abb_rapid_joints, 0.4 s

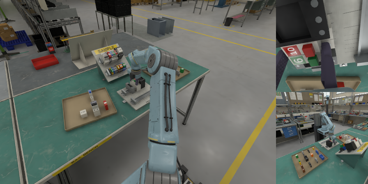R joints 47 53 30 71 -47 74 -126, 595 -338 77, 0 -1 -100, -100 0 0, 54. Torso joints 517. Base. Camera 5 131 653, 58 -48 -66, -63 -77 0
MoveAbsJ [47.3,52.8,29.7,71.1,-47.4,73.7,-125.5], vmax, fine, tool0;
g_MoveTo 54.2;
Set_torso [517.0];
Set_base [0.0,0.0,0.0];

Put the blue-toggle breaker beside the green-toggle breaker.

MoveAbsJ [47.5,51.4,29.9,71.0,-47.2,75.1,-126.5], vmax, fine, tool0;
Set_base [0.0,0.2,0.0];
